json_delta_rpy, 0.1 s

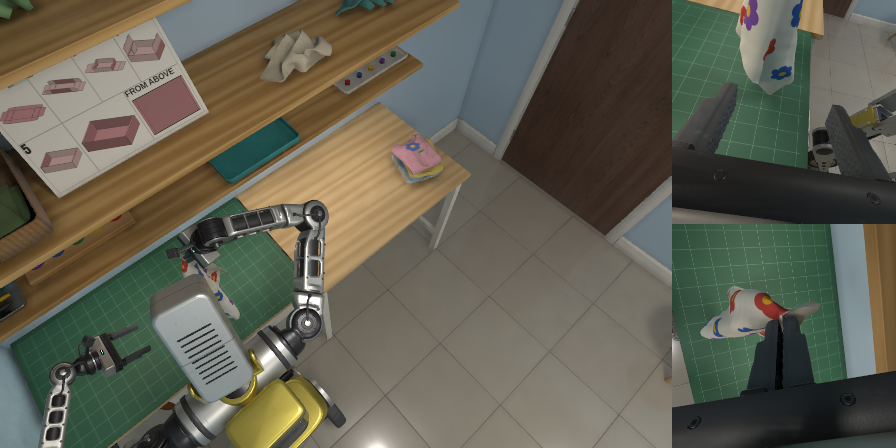R 409 -102 1219, 42 37 -83, 89 2 46, 2. L 396 151 1038, -4 -90 -43, -100 4 0, 74. Base. Camera -280 -73 2303, 38 -32 -86, -68 -73 -3

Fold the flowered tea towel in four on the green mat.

{"right": {"position": {"x": -2.8, "y": -5.6, "z": 14.3}, "rotation": {"roll": 0.3, "pitch": -1.2, "yaw": 0.7}, "grip": 0.00}, "left": {"position": {"x": 0.6, "y": -4.6, "z": 2.6}, "rotation": {"roll": -0.8, "pitch": 0.0, "yaw": 0.0}, "grip": 0.70}}
